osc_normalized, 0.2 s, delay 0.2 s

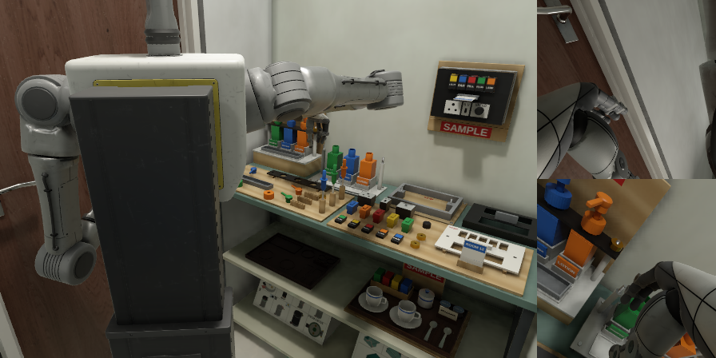R 697 -430 178, 0 0 -100, 73 -68 0, 58, tips 13 14 133, 26 88 135, 7 88 135, -11 43 71. L 204 318 441, -28 33 90, 0 -94 35, 104, tips 9 10 133, 25 -112 135, 6 -113 135, -11 -113 131. Base. Camera -701 -161 612, 92 -5 -39, -6 -100 0

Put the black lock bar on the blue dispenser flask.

[-0.046, 0.128, -0.236, -0.004, -0.008, 0.010, -0.12, 0.000, 0.000, 0.000, 0.000, 0.000, 0.000, 0.000, 0.000, 0.000, 0.000, 0.000, 0.000, 0.000, 0.002, -0.001, 0.000, 0.000, 0.000, -1.00, 0.000, 0.000, 0.000, 0.000, 0.000, 0.000, 0.000, 0.000, 0.000, 0.000, 0.000, 0.000, 0.000, 0.000, 0.000]
